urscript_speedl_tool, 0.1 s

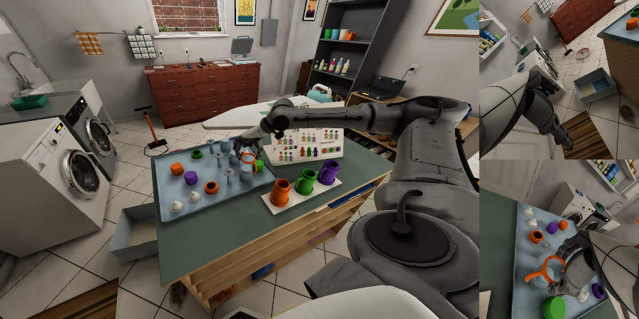R 39 433 530, 0 100 1, -99 0 17, 58, tips 12 13 134, 26 88 136, 7 88 135, -11 44 64. L -635 326 8, 0 100 0, 46 0 -89, 104, tips 9 10 133, 25 -112 135, 6 -113 135, -11 -113 131. Base. Head -27 40. Camera 577, 0 65 76, 100 0 0

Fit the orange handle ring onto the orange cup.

speedl(in_tool([0.111, -0.116, -0.084, -0.02, 0.00, -1.32]), a=5) # right
rq_move(147) # right
set_thumb([0.000, 0.000, 0.000]) # right
set_index([0.000, 0.000, 0.000]) # right
set_middle([0.000, 0.000, 0.000]) # right
set_ring([0.000, 0.000, 0.000]) # right
speedl(in_tool([0.000, 0.000, 0.000, 0.00, 0.00, 0.00]), a=5) # left
rq_move(0) # left
set_thumb([0.000, 0.000, 0.000]) # left
set_index([0.000, 0.000, 0.000]) # left
set_middle([0.000, 0.000, 0.000]) # left
set_ring([0.000, 0.000, 0.000]) # left
set_base([0.000, 0.000, 0.00])
set_head([0.00, 0.00])
